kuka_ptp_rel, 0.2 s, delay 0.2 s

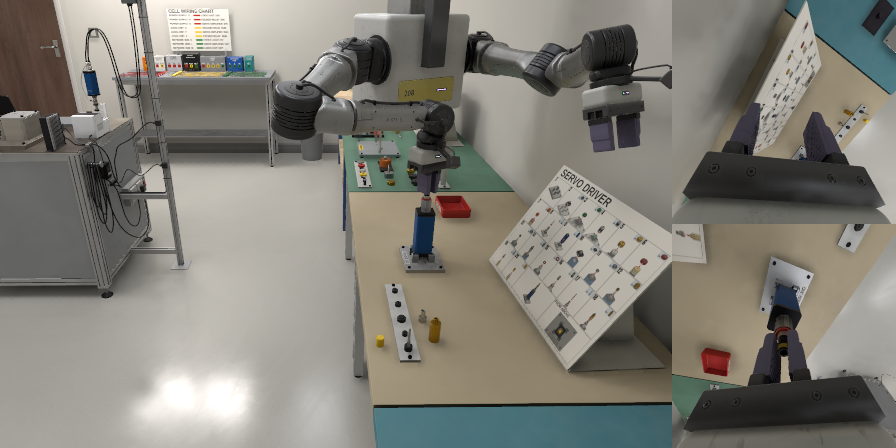R joints 77 54 -94 135 74 -85 82, 355 -205 208, 0 0 -100, -1 -100 0, 13. L joints 87 -13 -54 35 45 -90 32, 713 -76 389, 36 -3 -93, -13 -99 -2, 55. Torso joints 435. Base. Camera 1200 -979 633, -78 47 -42, 51 86 0

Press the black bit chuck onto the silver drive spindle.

R: PTP_REL {A1 -0.07, A2 -0.01, A3 -0.04, A4 0.01, A5 -0.11, A6 0.03, A7 0.04}
R: GRIP(0.0)
